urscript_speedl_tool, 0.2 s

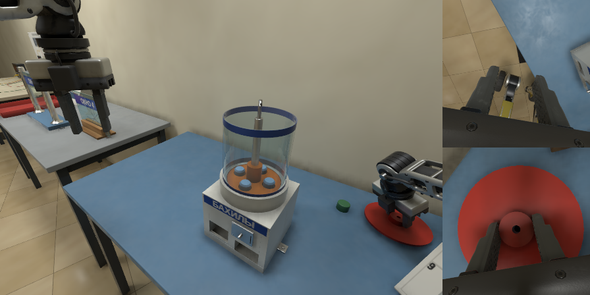R 511 452 425, 46 88 10, 23 -1 -97, 39. L -254 150 371, 0 100 0, 98 0 18, 42. Base. Head -4 28. Camera 482, 0 47 88, 100 0 0

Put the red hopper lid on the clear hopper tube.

speedl(in_tool([0.002, 0.000, -0.005, 0.00, 0.00, 0.00]), a=5) # right
rq_move(188) # right
speedl(in_tool([0.000, 0.000, 0.000, 0.00, 0.00, 0.00]), a=5) # left
rq_move(157) # left
set_base([0.000, 0.000, 0.00])
set_head([0.00, 0.00])
